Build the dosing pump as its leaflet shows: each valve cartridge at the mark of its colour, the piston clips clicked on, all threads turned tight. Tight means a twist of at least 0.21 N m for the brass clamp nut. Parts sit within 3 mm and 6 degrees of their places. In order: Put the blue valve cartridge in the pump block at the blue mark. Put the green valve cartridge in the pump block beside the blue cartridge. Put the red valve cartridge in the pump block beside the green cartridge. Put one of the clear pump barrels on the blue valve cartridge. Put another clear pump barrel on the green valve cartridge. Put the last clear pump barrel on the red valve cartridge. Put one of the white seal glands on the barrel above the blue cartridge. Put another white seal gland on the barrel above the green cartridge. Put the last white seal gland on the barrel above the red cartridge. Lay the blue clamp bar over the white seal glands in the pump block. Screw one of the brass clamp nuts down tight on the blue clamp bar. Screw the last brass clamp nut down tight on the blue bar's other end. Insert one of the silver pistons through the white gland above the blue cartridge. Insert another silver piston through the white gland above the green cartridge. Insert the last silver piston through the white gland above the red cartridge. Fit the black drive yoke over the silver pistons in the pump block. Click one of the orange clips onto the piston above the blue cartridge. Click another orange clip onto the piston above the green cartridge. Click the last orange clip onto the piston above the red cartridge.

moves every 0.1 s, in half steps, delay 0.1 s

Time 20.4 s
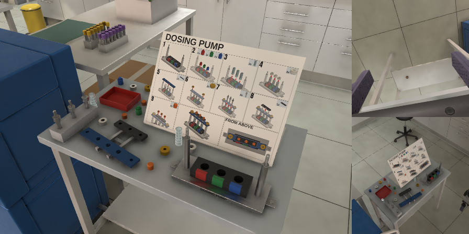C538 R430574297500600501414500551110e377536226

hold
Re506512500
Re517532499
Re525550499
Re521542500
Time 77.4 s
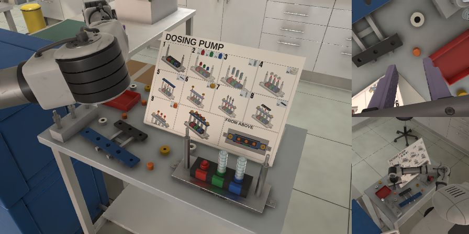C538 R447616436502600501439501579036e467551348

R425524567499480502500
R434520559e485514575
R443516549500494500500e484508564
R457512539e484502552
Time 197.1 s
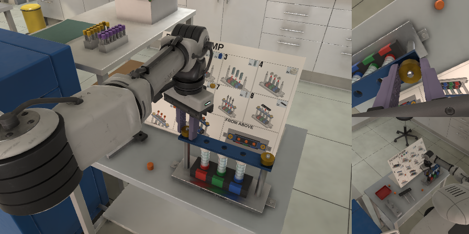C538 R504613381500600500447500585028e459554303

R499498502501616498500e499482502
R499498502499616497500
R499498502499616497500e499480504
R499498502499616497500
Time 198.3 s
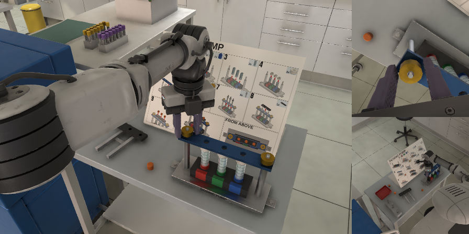C538 R504612381500600500589500545037e458549303

R501502498499386502500
R500500500499386502500e503514499
R500500500500386500500
R500500500500384500500e501510498
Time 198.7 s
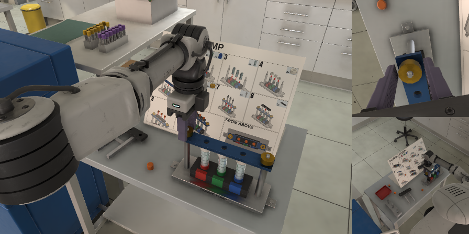C538 R504613381500600500539500592037e458551303

R500502500499386502500
R500500500499386502500
R500500500501386503500e501510498
R500500500500386500500
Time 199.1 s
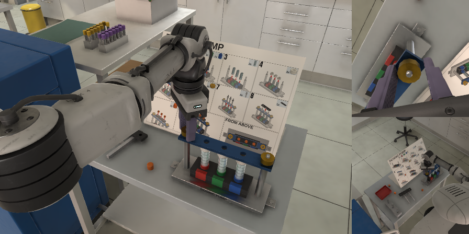C538 R504613381500600500450500587037e459555303

R500500500500386500500
R500500500499386502500e502512501
R500500500499386502500
R500500500500386500500e500506500
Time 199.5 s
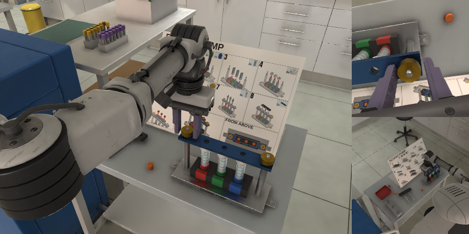C538 R504613381500600500406500533037e459557303

R500500500500384500500
R500500500500384500500e502508501
R500500500501386503500
R500500500499386502500e500504500
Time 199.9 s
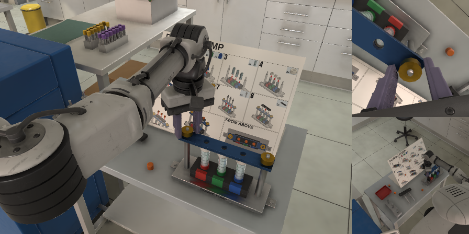C538 R504613381500600500417500445037e459559303

R500500500500386500500
R500500500500386500500e502506501
R500500500500386500500
R500500500499386502500e500502500
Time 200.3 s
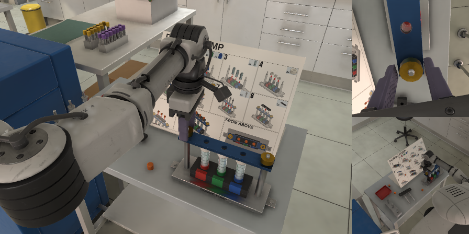C538 R504612381500600500482500402037e459561303

R499502502499386502500
R500500500502392501483e502504501
R500500500502424501500
R501498498500462500500
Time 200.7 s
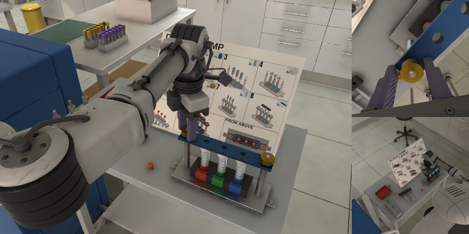C538 R504613381500600500556500417037e459562302

R500500500500488500500
hold
hold
R499500502500500500500
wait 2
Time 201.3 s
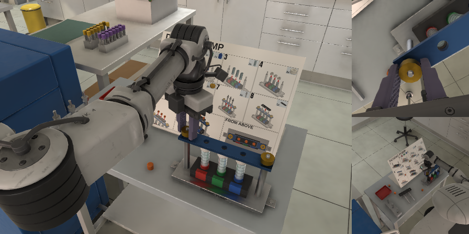C538 R504613380500600500564500423029e459562302

R499500502500546500500
R499500502500592500500e500494500
R499500502500614500500
R499500502501616498500e500490500
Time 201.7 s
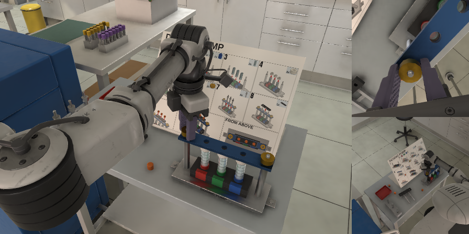C538 R504613380500600500529500404029e459562302

R499500502499618497500
R499500502498618499500e499488502
R499500502500616500500
R499500502500616500500e501490503
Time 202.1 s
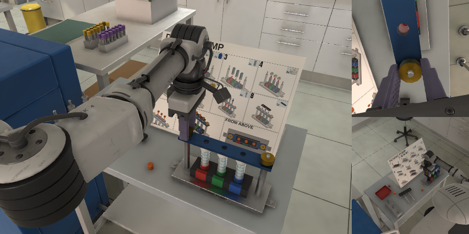C538 R504613381500600500441500420029e459560302

R499500502500616500500
R499500502501616498500e500488500
R499500502499616497500
R499500502501616498500e499486502
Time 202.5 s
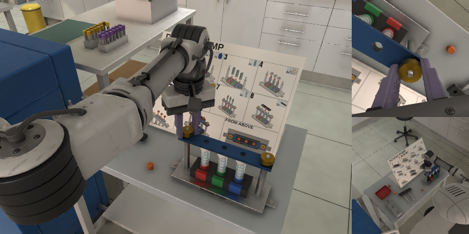C538 R504613381500600500401500489029e459558302

R499500502501616498500
R499500502501616498500e498486499
R499500502500616500500
R499500502501616498500e499486502
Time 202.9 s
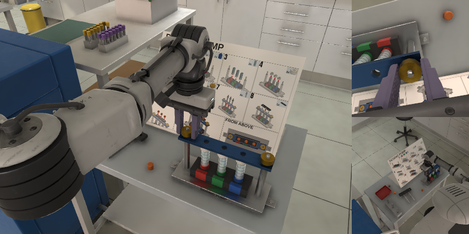C538 R504613381500600500418500557029e459556302

R499500502499616497500
R499498502498614499500e499482502
R499498502500614500500
R499498502501616498500e497482501
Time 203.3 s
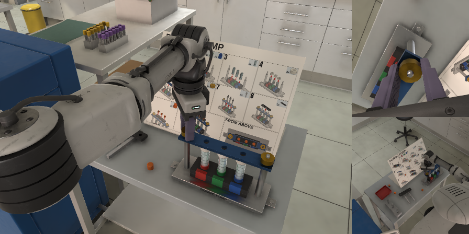C538 R504613381500600500486500599029e459554303

R499498502499616497500
R499498502501616498500e499482504
R499498502500616500500
R499498502500616500500e497478503
